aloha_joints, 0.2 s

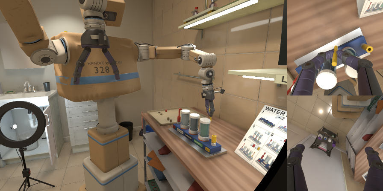R joints 134 27 -95 120 -83 42 94, 293 -186 1235, 0 0 -100, 0 100 0, 126, tips 0 -74 146, 0 74 147. L joints 93 50 -107 89 -74 -7 -99, 428 420 980, 11 11 -99, 68 -73 -1, 2, tips 0 10 145, 0 -8 146. Torso joints 621. Base. Camera 765 -442 1286, -70 68 -22, 70 71 -2
[1.620, 0.876, -1.873, 1.549, -1.289, -0.126, -1.724, 0.01, 0.000, 0.010, 0.145, 0.000, -0.008, 0.146, 2.345, 0.477, -1.656, 2.094, -1.455, 0.725, 1.633, 1.00, 0.000, -0.074, 0.146, 0.000, 0.074, 0.147, 0.621, 0.000, 0.000, 0.000]

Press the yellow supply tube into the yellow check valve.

[1.645, 0.793, -1.911, 1.478, -1.264, -0.101, -1.876, 0.00, 0.000, -0.019, 0.127, 0.000, 0.033, 0.115, 2.344, 0.477, -1.656, 2.095, -1.454, 0.725, 1.634, 1.00, 0.000, -0.074, 0.146, 0.000, 0.074, 0.147, 0.622, 0.000, 0.000, 0.000]
